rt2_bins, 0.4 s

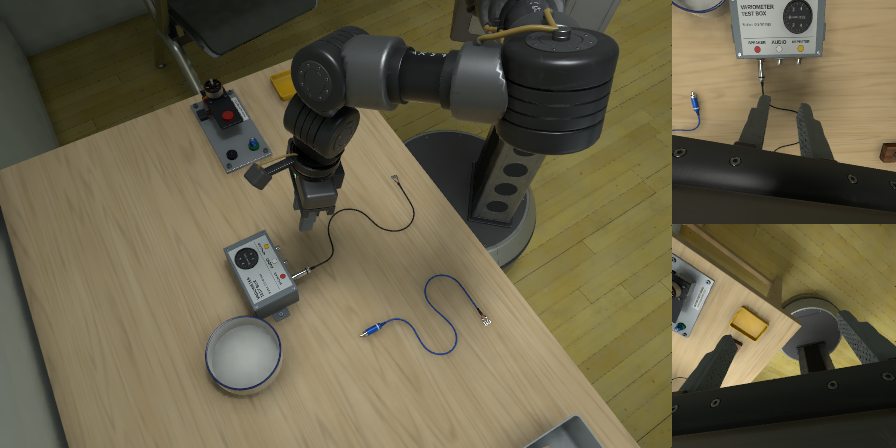R 523 71 250, 0 0 -100, 0 -100 0, 110. L 319 596 153, 14 9 -99, 44 -90 -2, 30. Camera 186 1012 871, 10 -49 -87, -98 -20 0

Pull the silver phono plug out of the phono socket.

0 128 128 128 128 128 128 0 122 148 81 131 114 167 185
